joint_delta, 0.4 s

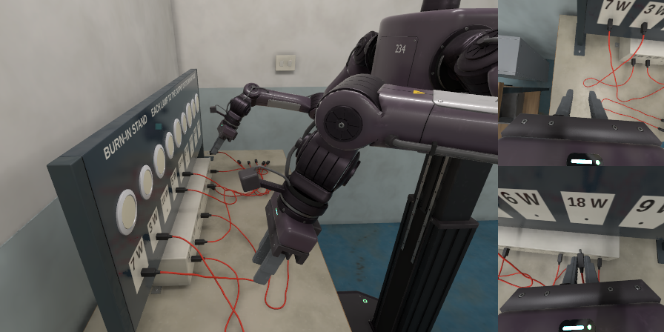R joints 19 39 -3 84 -64 -41 59, 606 -363 174, 54 10 -84, 18 -98 0, 12. L joints 41 81 -43 121 -71 -20 121, 466 345 258, 41 0 -91, 0 -100 0, 30. Torso joints 849. Base. Camera 495 669 596, -3 -90 -43, -100 3 -1

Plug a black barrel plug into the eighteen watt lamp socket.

R556466471466547415554488 L499502500502501501501500 B500500500
